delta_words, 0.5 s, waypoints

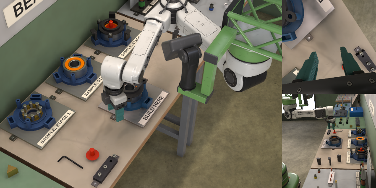R -87 1254 1071, 0 100 0, 49 1 -87, 53. Base. Camera 1364, 0 73 68, 100 0 0

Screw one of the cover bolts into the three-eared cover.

R left 48 down 46 near 185 ccw 25 close 29 B500500500
